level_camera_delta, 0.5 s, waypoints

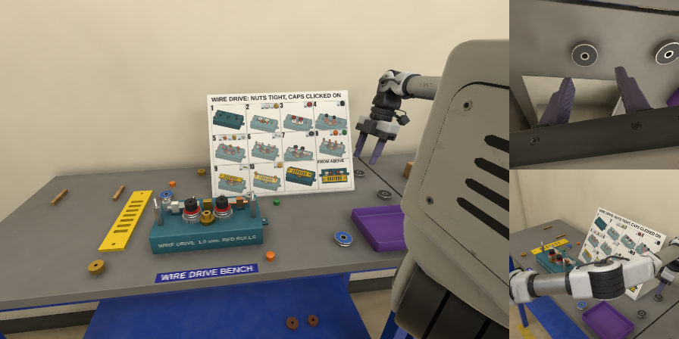R 343 339 707, -23 97 -12, 44 -1 -90, 51. Base. Camera 412, -1 47 88, 100 1 0

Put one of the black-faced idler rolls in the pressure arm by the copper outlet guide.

R498511516501499499500 B500500500
